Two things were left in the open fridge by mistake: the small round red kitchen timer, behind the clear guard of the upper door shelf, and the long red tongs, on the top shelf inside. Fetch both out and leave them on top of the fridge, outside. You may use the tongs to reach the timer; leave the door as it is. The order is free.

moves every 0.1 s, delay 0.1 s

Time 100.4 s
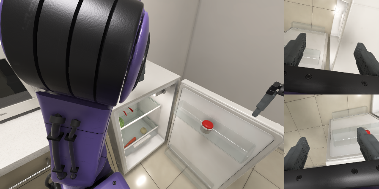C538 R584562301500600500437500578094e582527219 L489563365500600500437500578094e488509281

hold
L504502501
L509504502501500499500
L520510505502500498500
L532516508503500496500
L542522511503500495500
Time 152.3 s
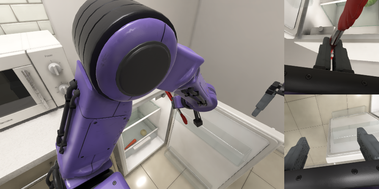C538 R584562301500600500437500578094e582527220 L538602366484573567403499478011e494511287

L468492515500482500500
L465493516500481500500
L462493517500481500500e498500509
L461493520500483500500e496499511
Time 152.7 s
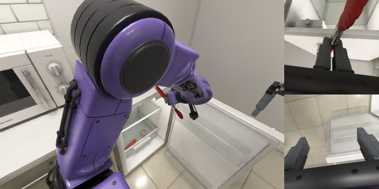C538 R584562301500600500437500578094e582527220 L528600370473573563408500460011e494511288

L460493523500486500500e493499514
L458496527500489501500e493499515
L456498530501492501500e490499517
L454500532501494501500e488499519
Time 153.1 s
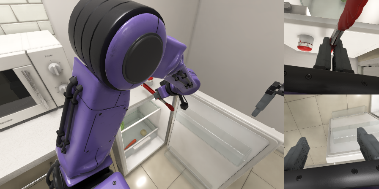C538 R584562301500600500437500578094e582527219 L515598378462573557417499445011e492511292

L453500534501495500500e485499521
L453501536
L454502537500497500500
L455503538
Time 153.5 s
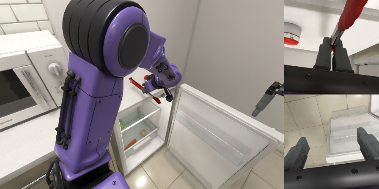C538 R584562301500600500437500578094e582527219 L500599389458573554420499440011e487511299

L457505538500498500500e485506527
L458505540e483507529
L459507541501499500500e483509531
L460508542e483511532
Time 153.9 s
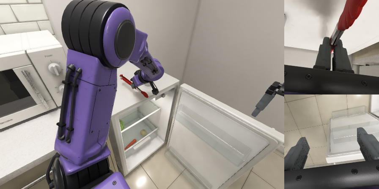C538 R584562301500600500437500578094e582527219 L485600402457573553422499438011e482512308

L461509542e483513532
L463509542e483515532
L464511540e484517531
L467512537e485518529
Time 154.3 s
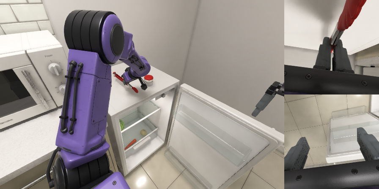C538 R584562301500600500437500578094e582527219 L471604415456573553422499437011e476516319

L473513530e488517524
L480512524
L488509516
L493506510
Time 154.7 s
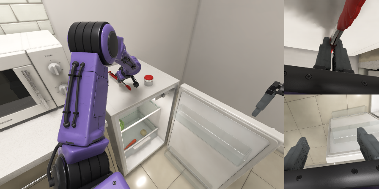C538 R584562301500600500437500578094e582527219 L461608426456573553422499437011e472522328

L497503505
L499501502
hold
hold
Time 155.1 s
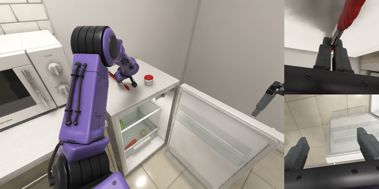C538 R584562301500600500437500578094e582527219 L459610429457573553422500437011e471524330

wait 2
L500503499
L500508499
L500511499
L501511499
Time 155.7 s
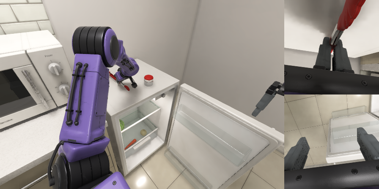C538 R584562301500600500437500578094e582527219 L459611429457573553422500437011e471524331

L501509499
L500507499
hold
hold
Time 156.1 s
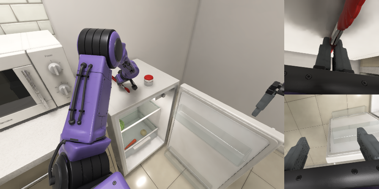C538 R584562301500600500437500578094e582527219 L459614429457572554422500437011e473526332

hold
L500501500499500500518
hold
hold
L500500500500500500497
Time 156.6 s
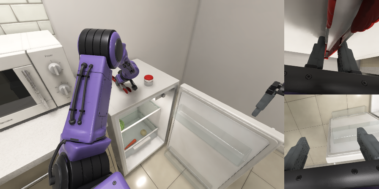C538 R584562301500600500437500578094e582527220 L459615429456573553422499437029e473526332

hold
hold
L500501500500500500524
hold
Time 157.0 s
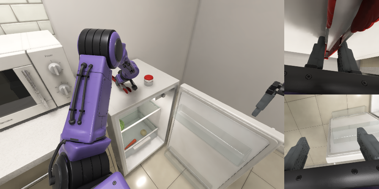C538 R584562301500600500437500578094e582527220 L459615429457573553422499437027e473526332

hold
hold
L500501500500500500540
L500501500500500500540
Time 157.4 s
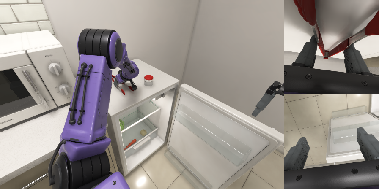C538 R584562301500600500437500578094e582527220 L459615429457573553422500437052e473526332

L500499500500500500512
hold
hold
L500496499
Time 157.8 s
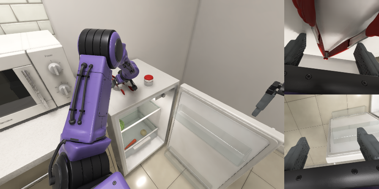C538 R584562301500600500437500578094e582527219 L459615429457573553422499437094e473526332

L500491499
L501481498e491492493
L502473496e489489489
L504467494e488486485
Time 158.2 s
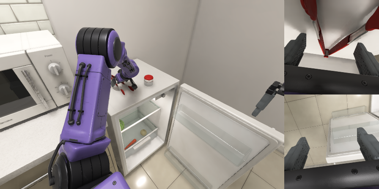C538 R584562301500600500437500578094e582527219 L459612429457573553422499437094e472525331

L506464490e491484482
L510463486e494483479
L514463481e503481474
L519466475e516481469
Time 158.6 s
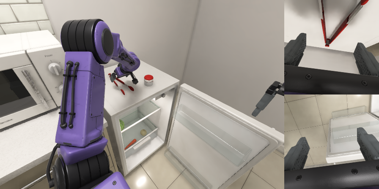C538 R584562301500600500437500578094e582527219 L461601426457573553422500437094e469520325

L523470469e525481464
L526475464e528483461
L528481461e529486459
L528486459e528489458
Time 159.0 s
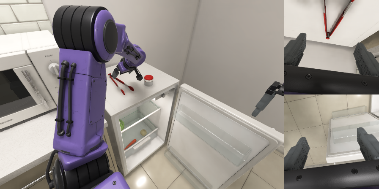C538 R584562301500600500437500578094e582527220 L468590417457572554422500438094e475513314

L528490458e529493458
L527493460
L524494464
L519496472
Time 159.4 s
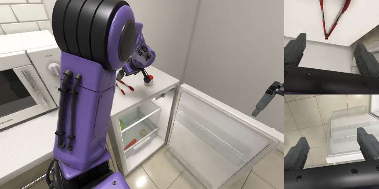C538 R584562301500600500437500578094e582527220 L478586403457572554422500438094e485510300

L512498481
L507500490
L503500496
hold
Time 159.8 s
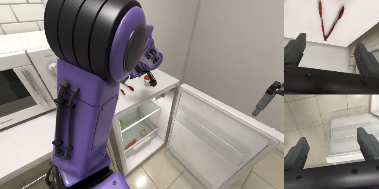C538 R584562301500600500437500578094e582527220 L483585396457572554422500437094e487509293

hold
hold
hold
hold
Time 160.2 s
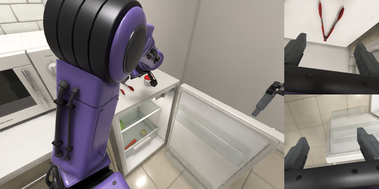C538 R584562301500600500437500578094e582527220 L483585395457573553422499437094e487509292

hold
hold
hold
hold
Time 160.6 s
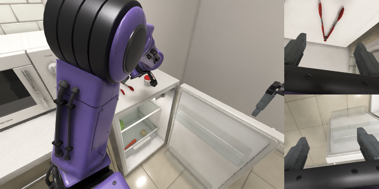C538 R584562301500600500437500578094e582527220 L483585395457573553422499437094e487509292

done
